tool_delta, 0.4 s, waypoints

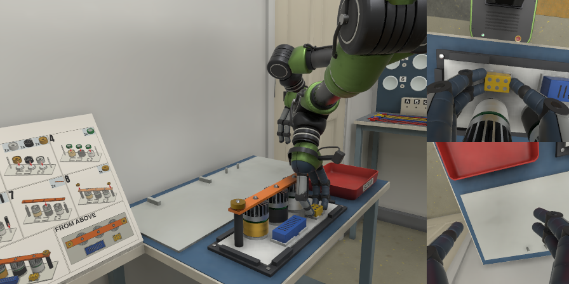R 248 248 1058, 1 100 0, -74 0 -67, 100, tips 0 -60 145, 12 58 146, -12 58 147. L 222 347 748, 17 98 -13, -65 1 -76, 30, tips 0 23 145, 12 -24 146, -12 -23 146. Base. Camera 375, -1 24 97, 100 4 0

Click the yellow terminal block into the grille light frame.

R500500500t500500500i500500500m500500500 L499499502500500500505t500503500i500497500m500497500 B500500500
